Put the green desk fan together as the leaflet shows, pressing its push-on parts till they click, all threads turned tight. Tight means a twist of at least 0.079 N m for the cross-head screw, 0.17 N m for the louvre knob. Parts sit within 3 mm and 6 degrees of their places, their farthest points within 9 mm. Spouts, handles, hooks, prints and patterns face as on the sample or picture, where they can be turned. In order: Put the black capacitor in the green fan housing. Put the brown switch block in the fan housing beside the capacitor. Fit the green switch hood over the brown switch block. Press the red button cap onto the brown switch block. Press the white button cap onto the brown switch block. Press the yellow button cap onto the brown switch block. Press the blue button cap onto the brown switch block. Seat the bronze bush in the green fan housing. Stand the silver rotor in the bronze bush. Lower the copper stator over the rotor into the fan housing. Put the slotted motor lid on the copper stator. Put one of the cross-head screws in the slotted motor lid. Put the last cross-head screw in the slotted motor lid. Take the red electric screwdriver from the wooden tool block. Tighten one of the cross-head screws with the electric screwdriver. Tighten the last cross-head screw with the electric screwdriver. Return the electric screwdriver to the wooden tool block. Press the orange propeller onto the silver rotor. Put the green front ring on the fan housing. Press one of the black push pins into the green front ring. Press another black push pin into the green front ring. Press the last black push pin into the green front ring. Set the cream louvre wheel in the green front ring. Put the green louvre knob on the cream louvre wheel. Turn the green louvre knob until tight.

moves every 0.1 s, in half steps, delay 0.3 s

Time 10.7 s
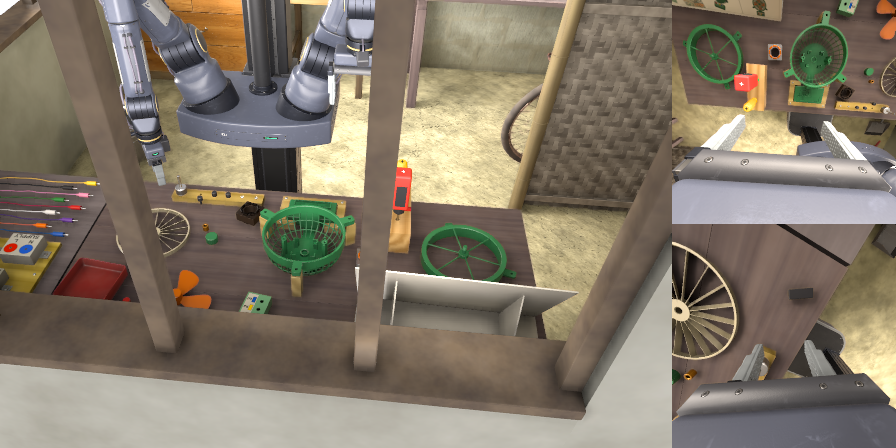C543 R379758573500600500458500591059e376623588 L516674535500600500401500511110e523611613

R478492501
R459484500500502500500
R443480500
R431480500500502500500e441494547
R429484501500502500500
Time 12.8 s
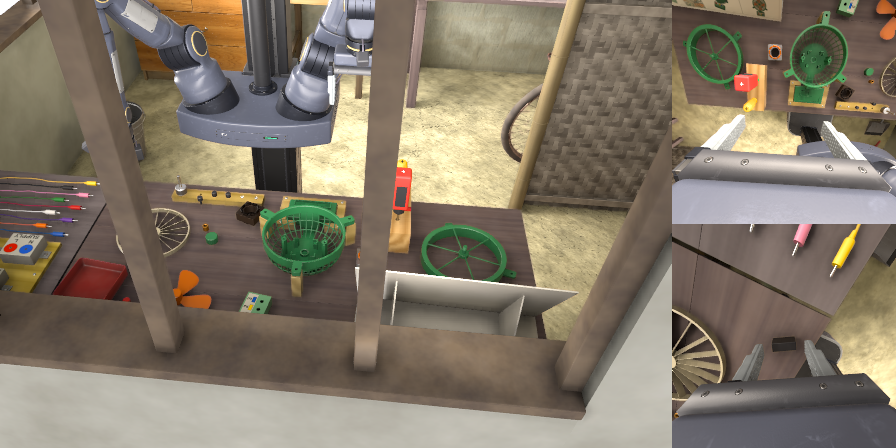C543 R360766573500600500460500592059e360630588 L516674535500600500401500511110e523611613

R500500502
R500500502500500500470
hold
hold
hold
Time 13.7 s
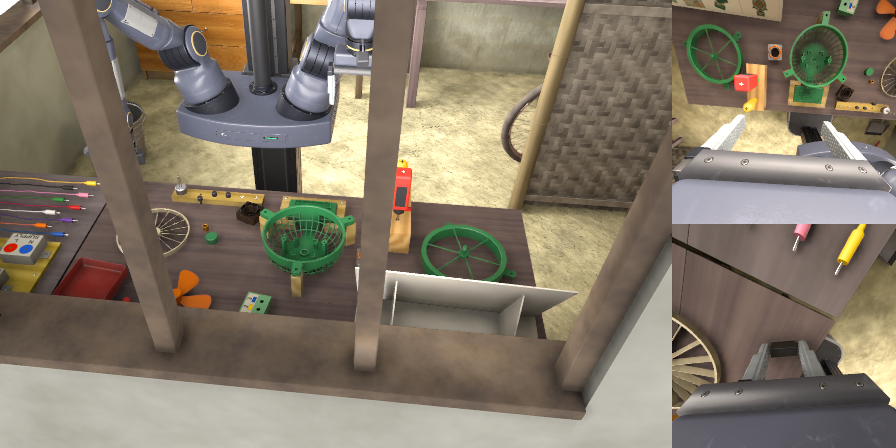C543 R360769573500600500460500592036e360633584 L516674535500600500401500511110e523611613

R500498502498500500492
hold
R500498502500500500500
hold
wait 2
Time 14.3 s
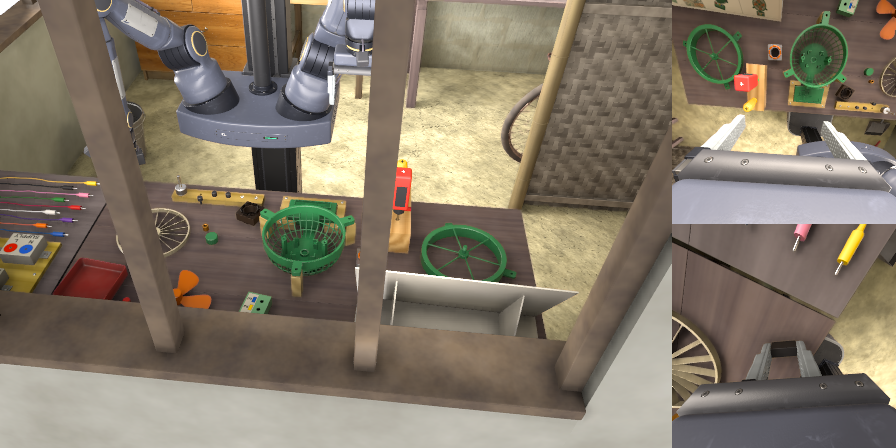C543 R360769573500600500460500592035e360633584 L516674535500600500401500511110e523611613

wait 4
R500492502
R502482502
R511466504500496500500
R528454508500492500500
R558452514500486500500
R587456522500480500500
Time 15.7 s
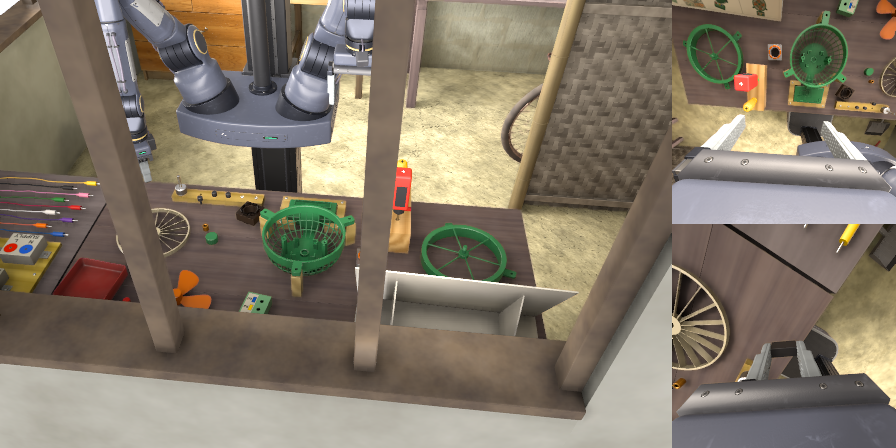C543 R372758576500600500451500587035e370622591 L516674535500600500401500511110e523611613

R613490521500472498500
R610490516500472498500
R612490509502472498500e564496513
R615490502502472498500e552500512
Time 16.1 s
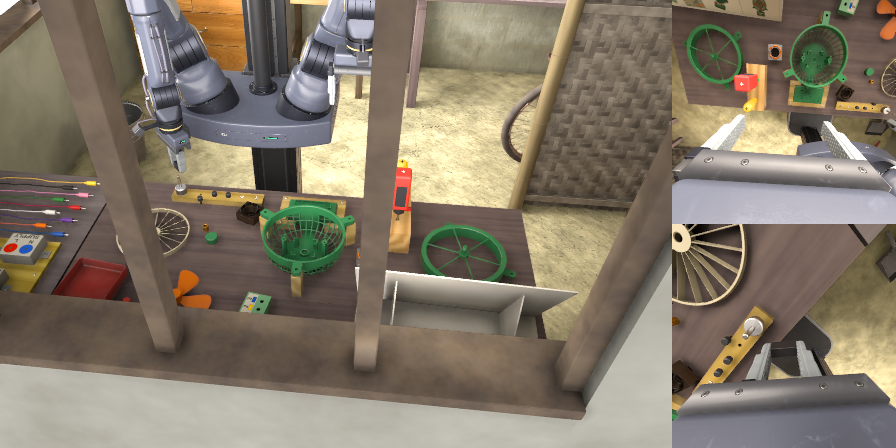C543 R395754581499600500435500576035e391618591 L516674535500600500401500511110e523611613

R611490495500472498500e546504507
R610490489500472498500e544508503
R611490485500472500500e540512496
R610490479500472500500e537516490
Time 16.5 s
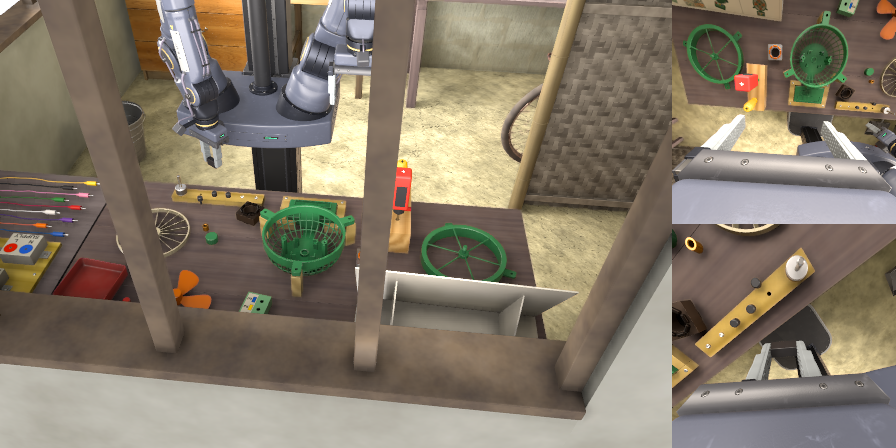C543 R420752583500600500420500561035e407617594 L516674535500600500401500511110e523611613

R611488472500472498500
R608488469500474498500
R602490468500474498500
R601490466500474498500
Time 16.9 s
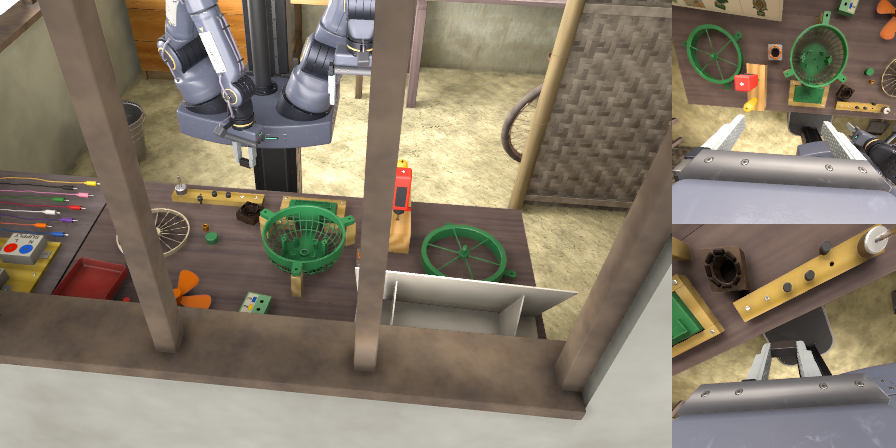C543 R443750579499600500410499543035e417620594 L516674535500600500401500511110e523611613

R599490467500474500500
R586492472500478500500
R563494480500484498500
R534496489500490498500
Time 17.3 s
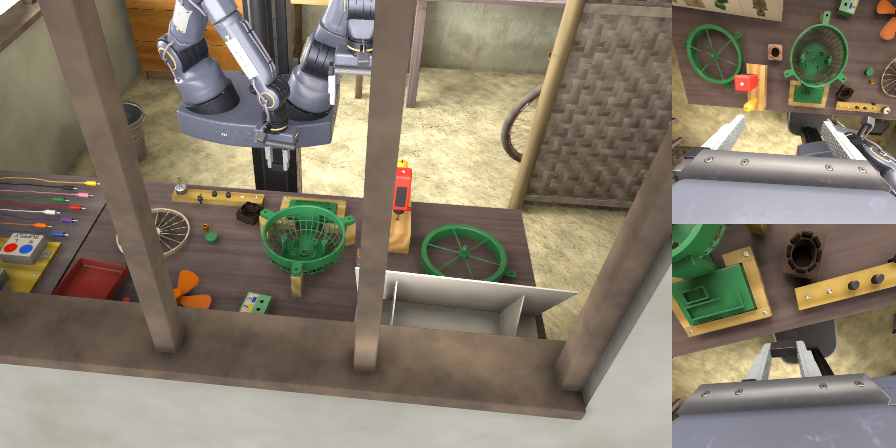C543 R467748572500600500403500524035e425626590 L516674535500600500401500511110e523611613

R515496495 L497498503
hold
hold
hold
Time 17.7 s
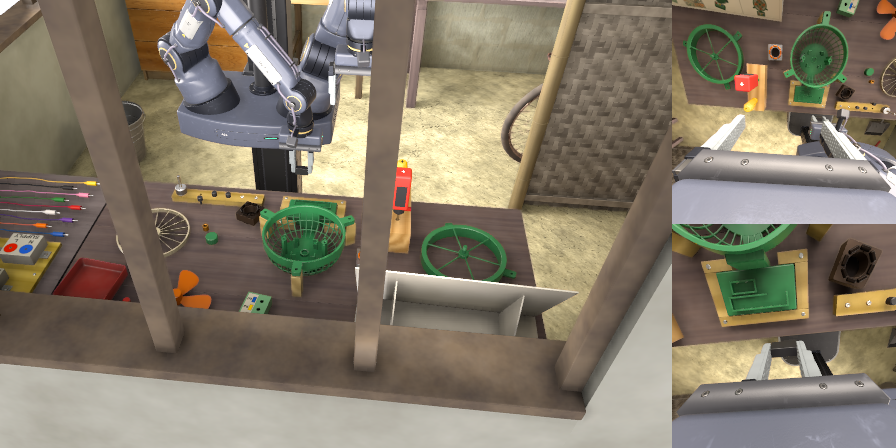C543 R481747567500600500401500511035e431631587 L516674535500600500401500511110e523611613

hold
R498500502
R497500503
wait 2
R498498502
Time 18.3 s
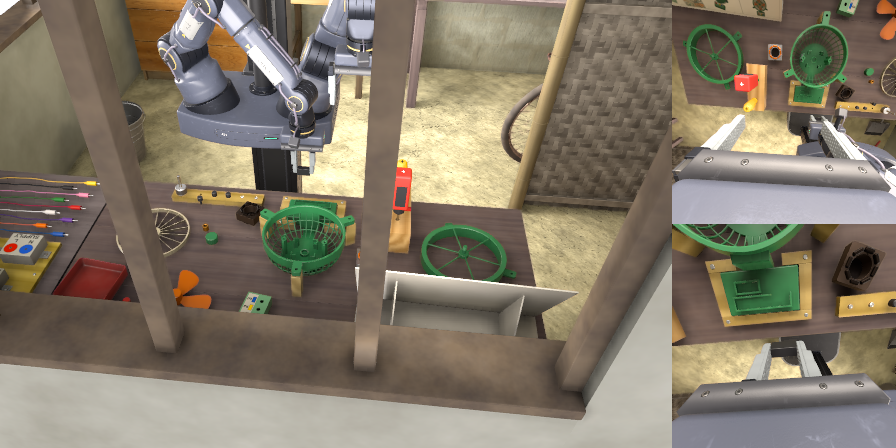C543 R482747567500600500401500511035e432631587 L516674535500600500401500511110e523611613

hold
B501501500
B508505500
B521513500
B533520500
B540525500
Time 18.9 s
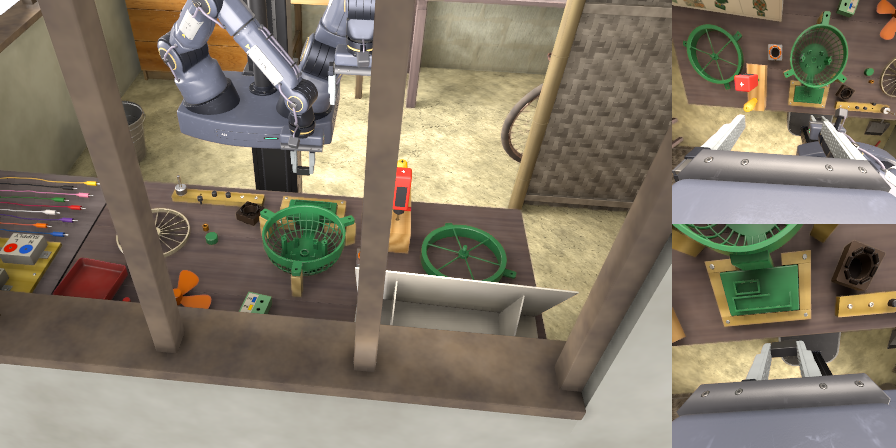C543 R482747567500600500401500511035e432631587 L516674535500600500401500511110e524611613

B540525500
B533521500
B520512500
hold
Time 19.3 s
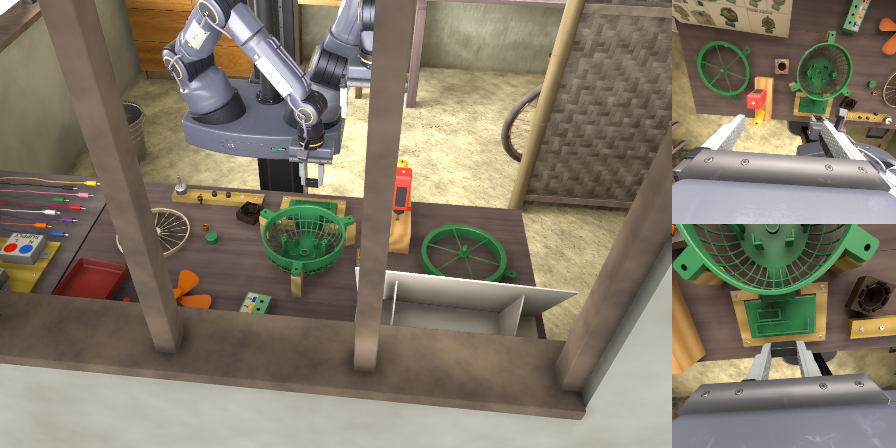C543 R489747551500600500401500511035e438631573 L524675519500600500401500511110e530611599

hold
hold
hold
hold
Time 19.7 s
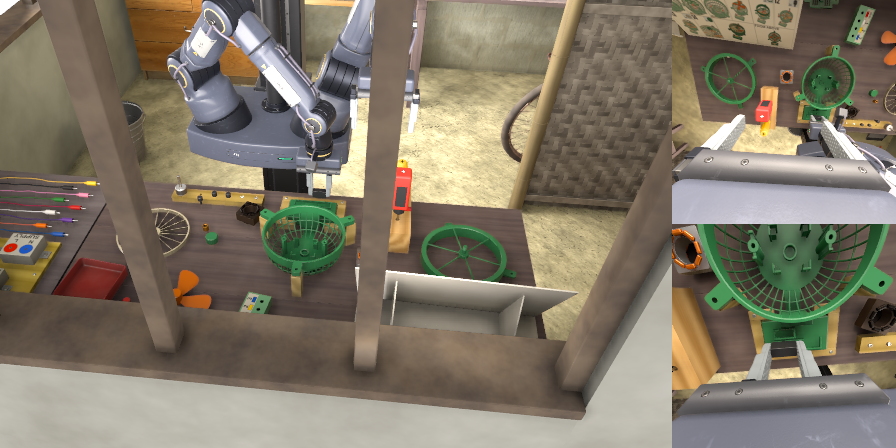C543 R493747543500600500401500511035e443631563 L527674511500600500401500511110e535611590

hold
hold
R498506500
R500518498
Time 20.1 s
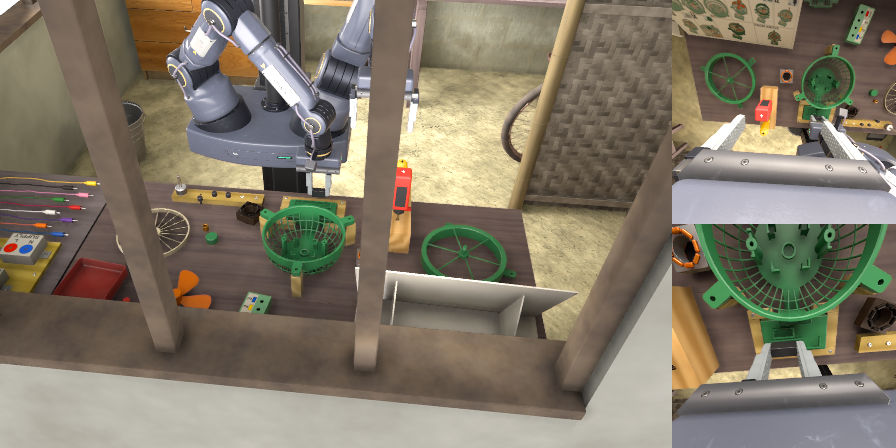C543 R493747543500600500401500511035e443631563 L528674511500600500401500511110e535611589

R502532498
R500542500
R500536500
R498524502
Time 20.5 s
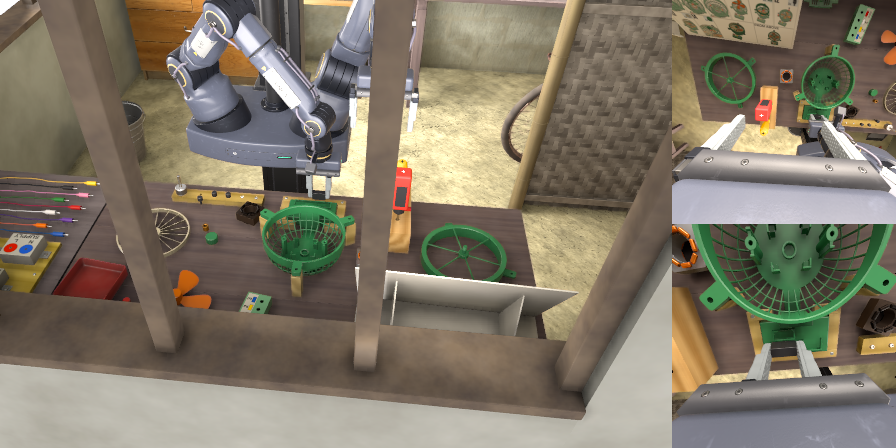C543 R493750543500600500401500511035e444633563 L527674512500600500401500511110e535611589

hold
R497502503
hold
hold
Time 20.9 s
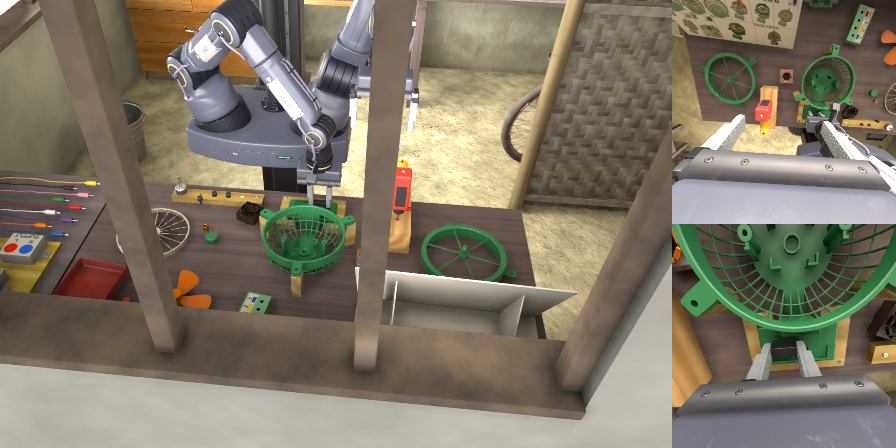C543 R493757543500600500401500511035e448637561 L527674511500600500401500511110e535611589

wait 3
R498500502
R499502504
R499506504
R499508506
R499508504
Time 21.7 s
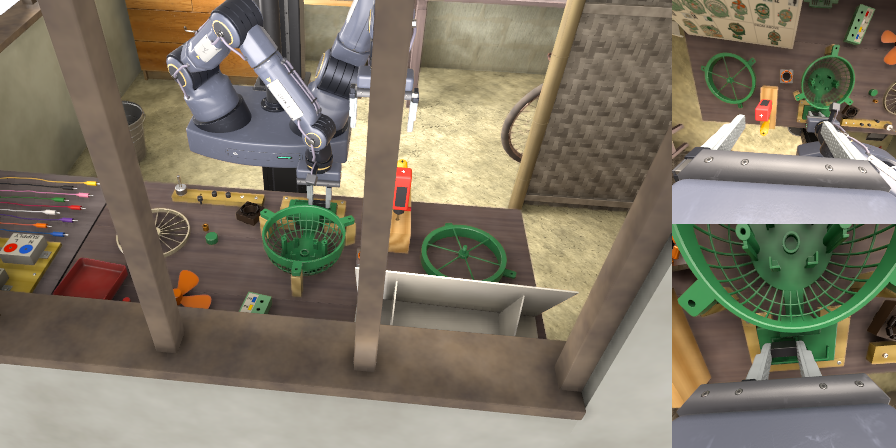C543 R493757543500600500401500511035e448637561 L527674512500600500401500511110e535611589

R497508505
R498508502
R498510502
R498510502
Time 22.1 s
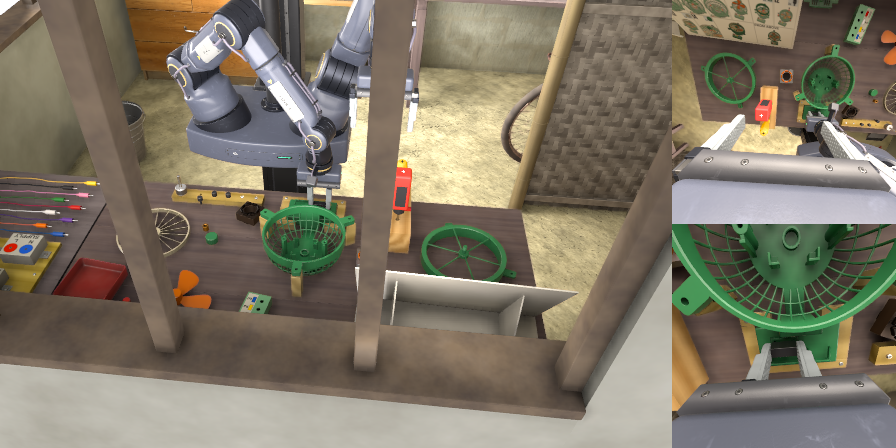C543 R493759544500600500401500511035e449638561 L527674512500600500401500511110e535611589

R498508502
R498508502
R498508502
hold
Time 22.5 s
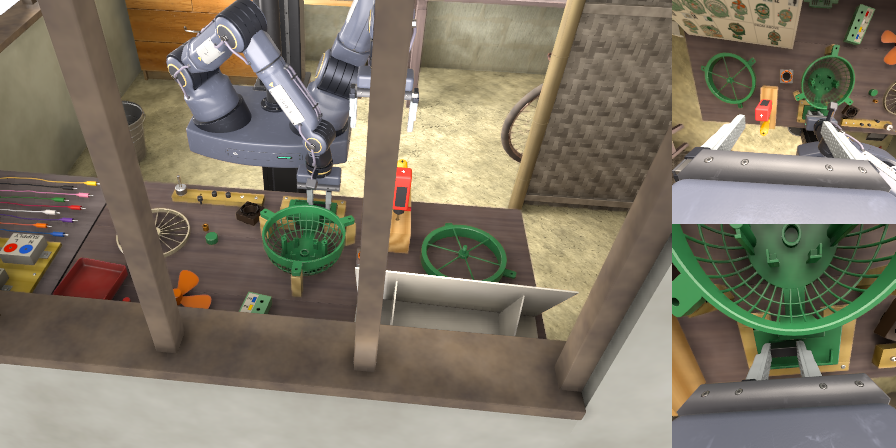C543 R493762544500600500401500511035e450639560 L527674512500600500401500511110e535611589

R498498502
hold
hold
hold
hold
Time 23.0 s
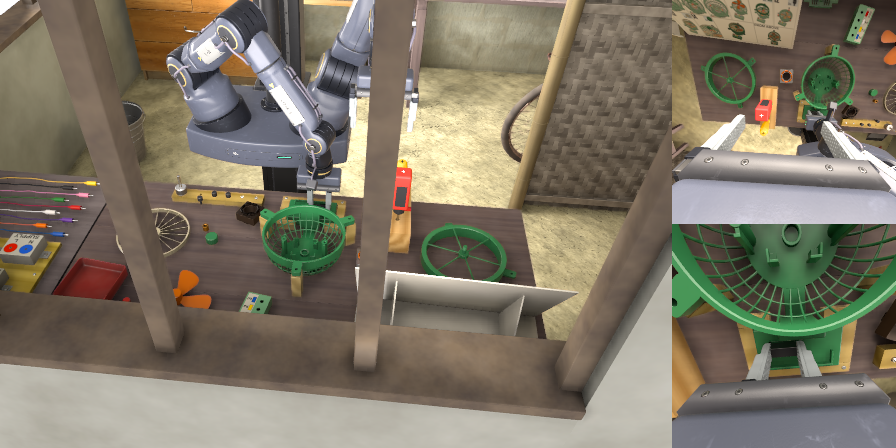C543 R493762544500600500401500511035e450640560 L527674512500600500401500511110e535611589

hold
R498500502500500500510
hold
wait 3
R498490502
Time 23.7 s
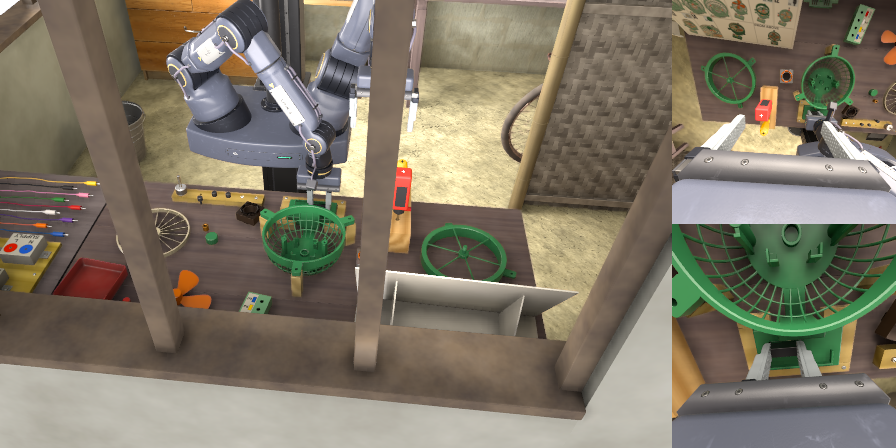C543 R493762544500600500401500511039e450640560 L527674512500600500401500511110e535611589

R498482502
R498468502
R498456500
R493440497
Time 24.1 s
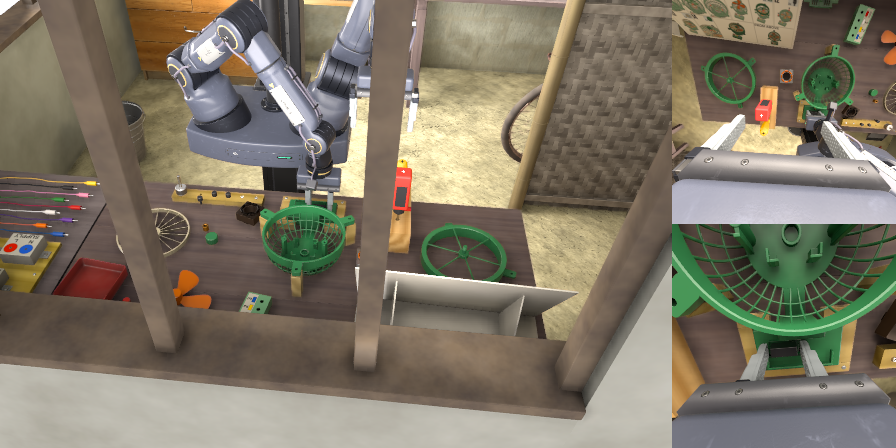C543 R493761544500600500401500511045e450639560 L527674512500600500401500511110e535611589

R484428491498500500540
R461432478496502501540
R437444464496504501540
R418460450496506501540
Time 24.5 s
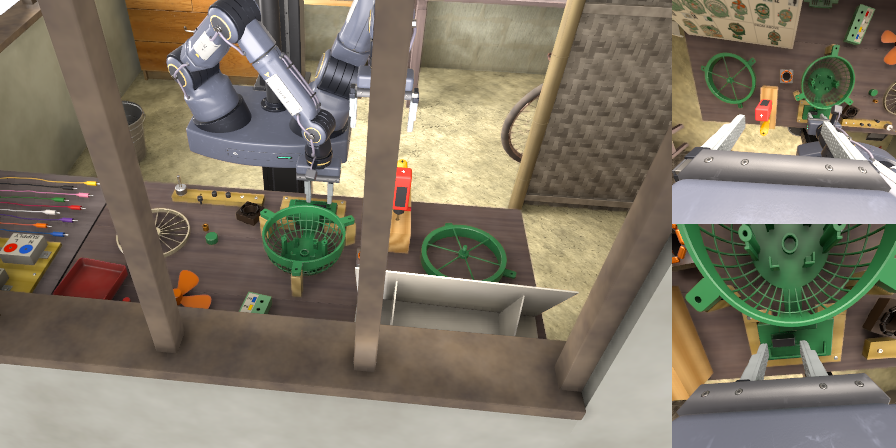C543 R493752543500600500401500511045e445634562 L527674512500600500401500511110e535611589

R411478447496506501540
R406490444496506501540
R406500444496506501527
R406506444494506501500
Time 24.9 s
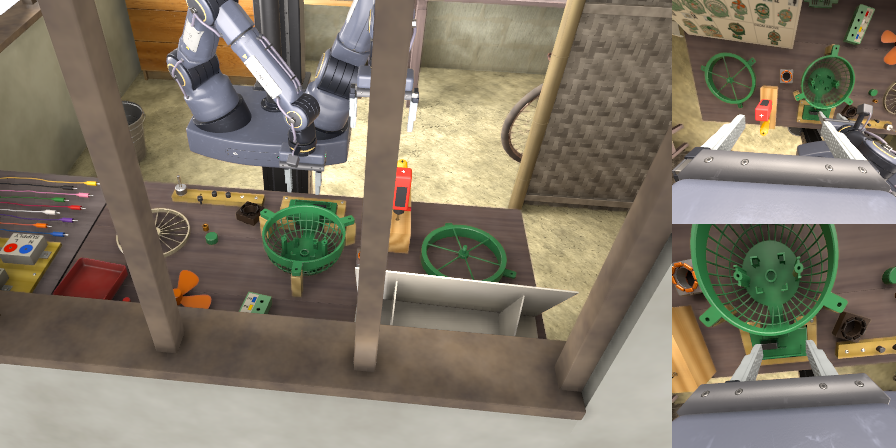C543 R481740536500600497401500513069e433626564 L527674512500600500401500511110e535611589

R408506444494506501500
R408506444494506501500
R408508444494506501500
R406508444494506501500
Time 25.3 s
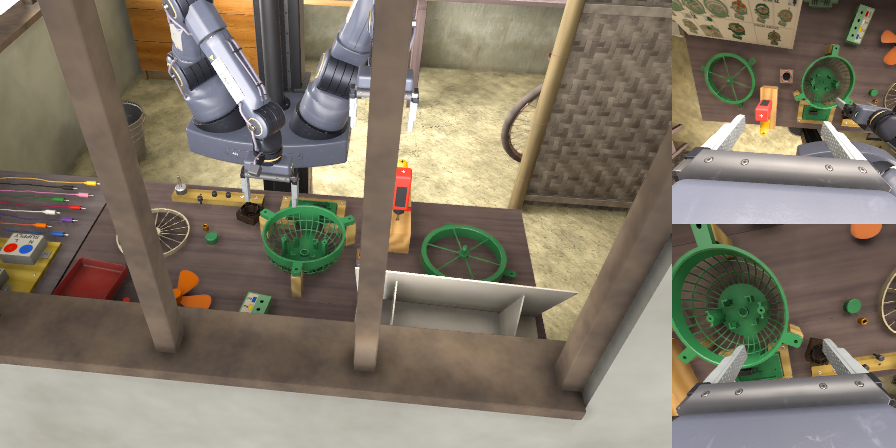C543 R461740523499600494402500518110e420624562 L527674511500600500401500511110e535611589

R409506446496506501500
R408506444496506501500e449516480
R406508442494506501500e449518480
R406508444494506501500e453520481
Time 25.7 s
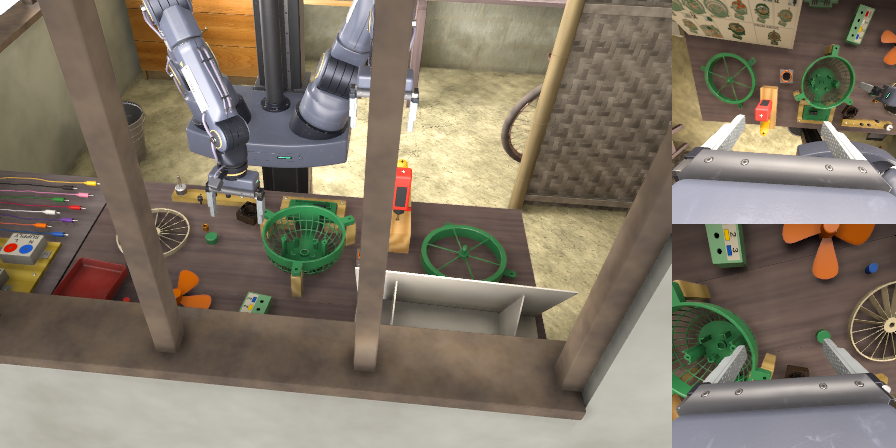C543 R441742511498600491402500522110e410625558 L527674511500600500401500511110e535611590

R408508444495506503500e457522482
R408508444495506503500
R409506446494506501500
R406506444494506501500
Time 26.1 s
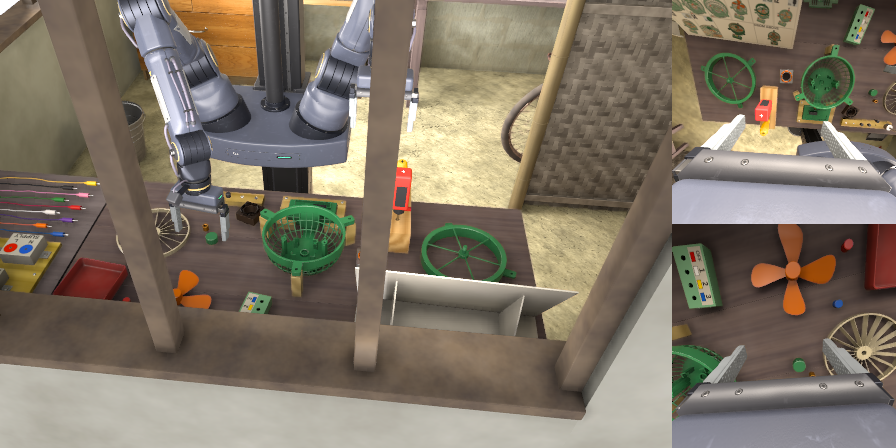C543 R421743498497599488404501527110e399629554 L527674511500600500401500511110e535611590

R408508444494506501500
R408508444495506503500
R406508442495508503500
R408506444494508501500
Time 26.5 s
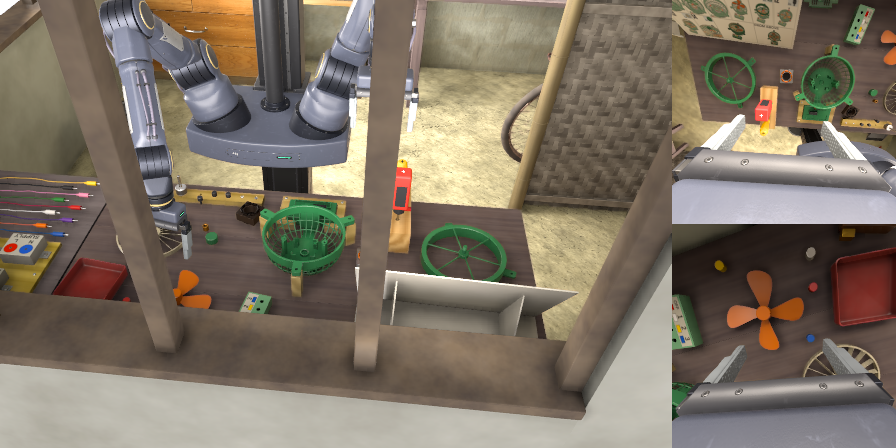C543 R401745485495599484405500531110e390634551 L527674512500600500401500511110e535611590

R411506445494506501500
R411508445494506501500
R408510444495506503500
R411512447497506503500
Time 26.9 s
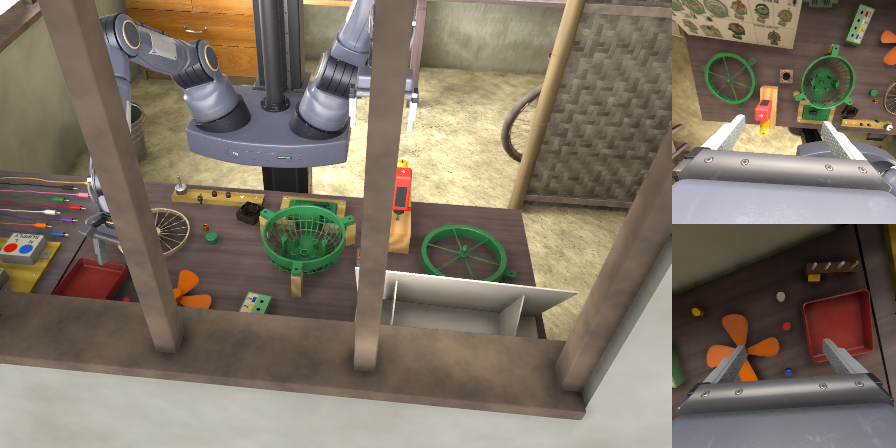C543 R381747472493598481407500536110e381643547 L527674511500600500401500511110e535611590

R415516448496506501500
R429520456494504501500
R446522467495504503500
R470522482
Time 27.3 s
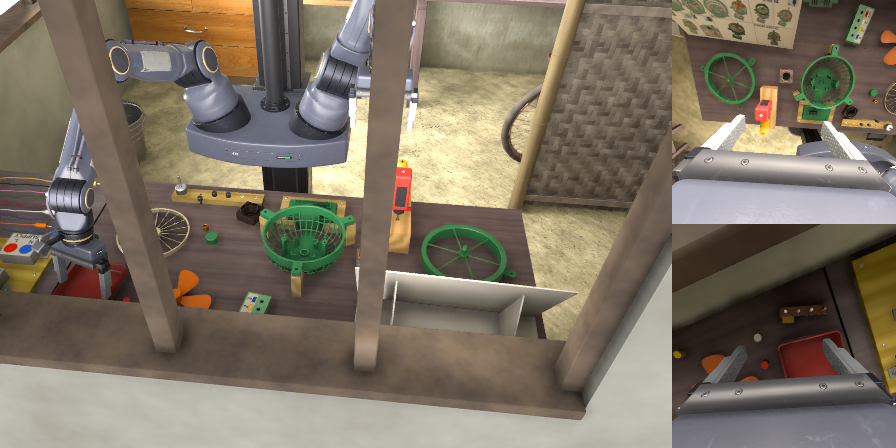C543 R359750459491597479409500540110e373660540 L527674512500600500401500511110e535611590

R489524496
R500516500
hold
hold
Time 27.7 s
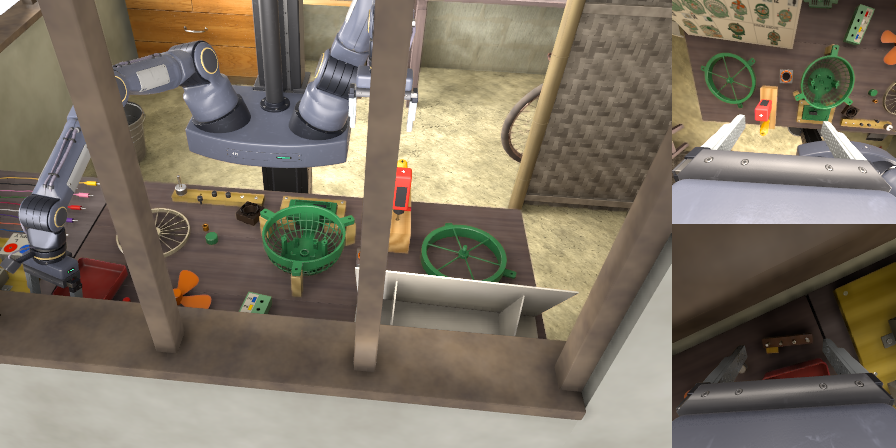C543 R349755453489597477409500542110e372669538 L527674512500600500401500511110e535611590

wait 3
R502498502
hold
R503498503
hold
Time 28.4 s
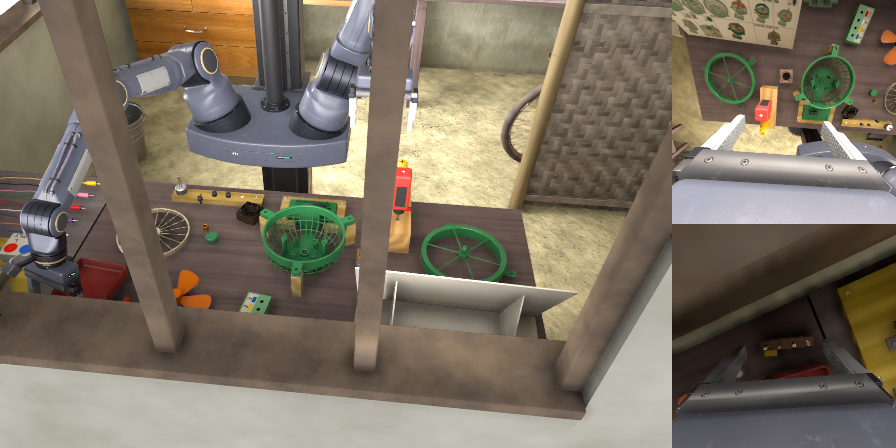C543 R349757452489597476409500543110e372671537 L527674512500600500401500511110e535611590

hold
R497508503500498500500
R495522505500496500500
R495536505
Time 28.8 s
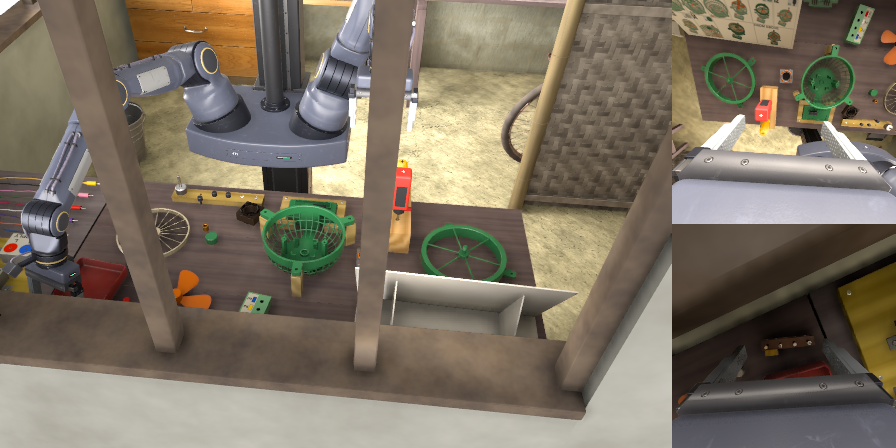C543 R349757452489597476410500543110e372671537 L527674512500600500401500511110e535611590

R497542505500498500500
R498536502
R500528502
R500514502
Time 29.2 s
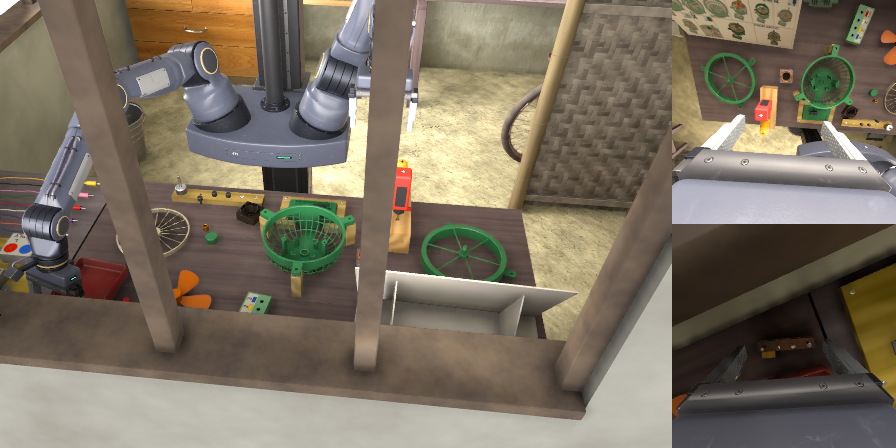C543 R348762453489597476409500541110e371674537 L527674512500600500401500511110e535611590

R500502502
hold
R501498504500500500479
hold
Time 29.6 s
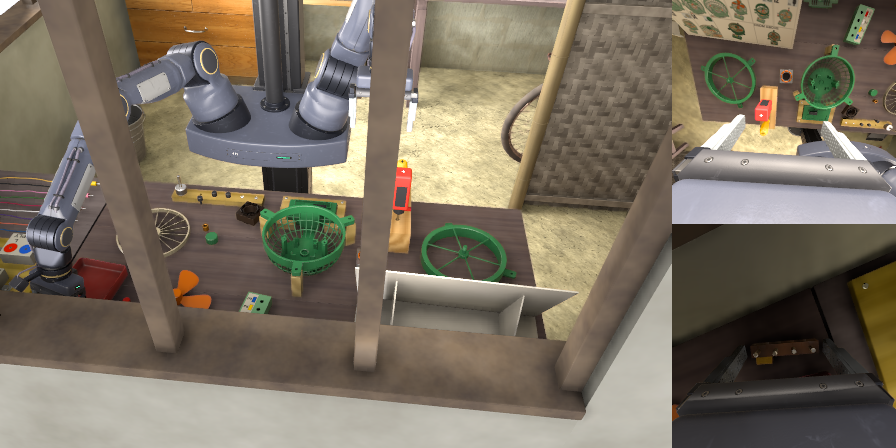C543 R348768453490597476409500540110e371678536 L527674512500600500401500511110e535611590

R500498502
hold
hold
hold
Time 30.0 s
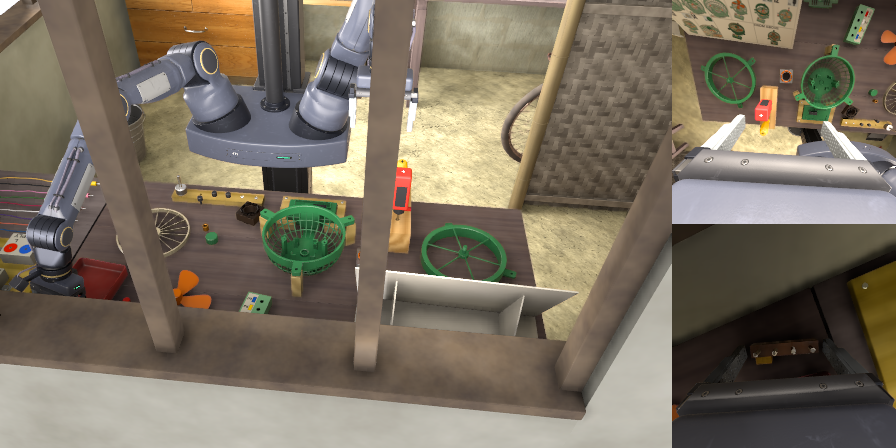C543 R348768453489597476409500540105e371678536 L527674512500600500401500511110e535611590

hold
R500498502500500500492
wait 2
R500490502
R500480502
R500460502
R503444503
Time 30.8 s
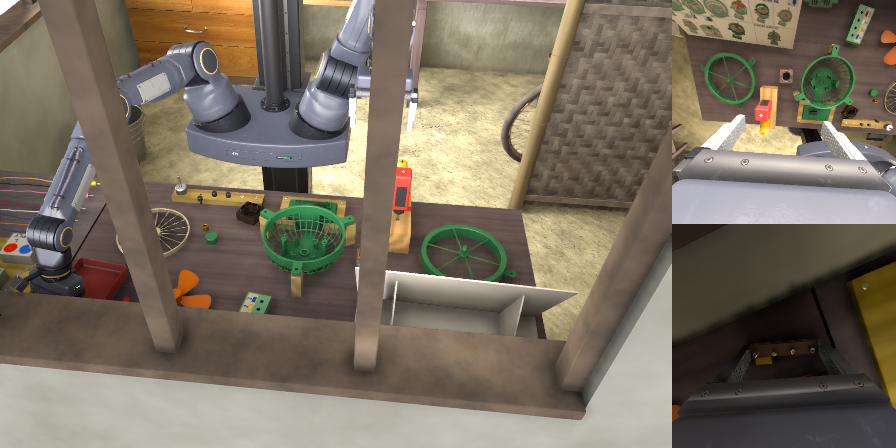C543 R348768453489597476409500540095e371678536 L527674512500600500401500511110e535611590

R510426508500494500500
R519422514500486500500
R532438524500478500500
R545464529500470500500
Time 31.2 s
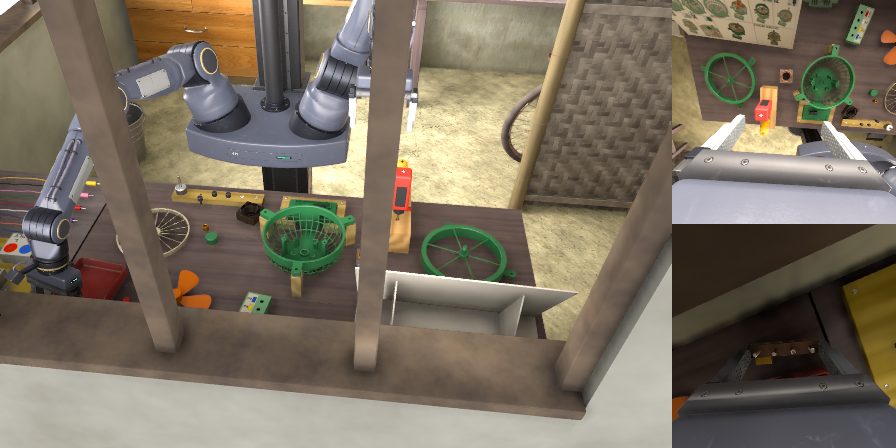C543 R348761453489597476409500540095e371673537 L527674512500600500401500511110e535611590

R550484534500466500500
R553492536500464500500
R555494537502464498500
R553492536502464498500e486476521
